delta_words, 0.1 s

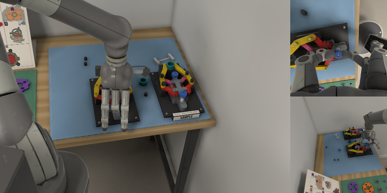R -53 797 750, 0 100 -5, -1 -5 -100, 18, tips 0 -22 157, 30 103 173, 0 19 159, -30 101 174. Base. Camera 1658, 4 71 70, 100 -5 0

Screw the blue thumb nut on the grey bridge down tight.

R left 1 down 1 away 1 tipaway 0 close 15t500508496i500500500m500485493r500498502 B500500500
